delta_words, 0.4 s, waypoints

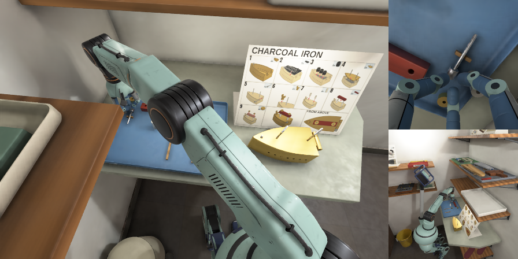R -272 554 452, -1 100 1, -99 -1 12, 13, tips 0 -15 146, 13 8 147, -12 7 146. Base. Head -7 59. Camera 597, 0 86 52, 100 0 0

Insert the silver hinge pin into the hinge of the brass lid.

R right 0 open 15t500492500i507504500m493504500
